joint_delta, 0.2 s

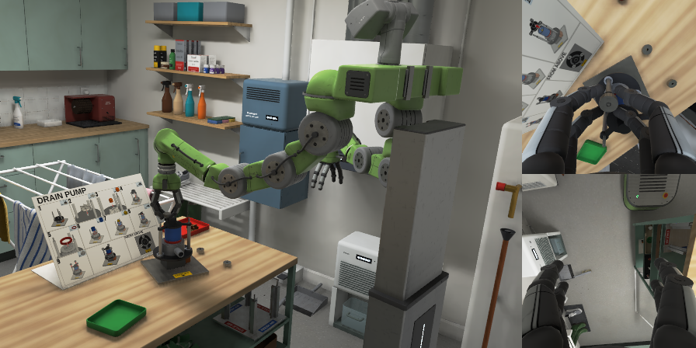R joints 27 -13 91 34 122 146 4, 465 -394 210, 0 0 -100, 0 100 0, 126, tips 18 -74 147, 18 74 147, -18 74 147, -18 -74 147. L joints 10 44 11 55 124 143 159, 648 292 178, 0 0 -100, -71 -70 0, 14, tips 18 15 147, 18 -15 147, -18 -15 147, -18 15 147. Torso joints 841. Base. Camera -624 1213 759, 65 -71 -26, -73 -68 5

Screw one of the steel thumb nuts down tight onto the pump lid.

L500500503499496504496501t500500500i500500500m500499500r500500500 B500500500
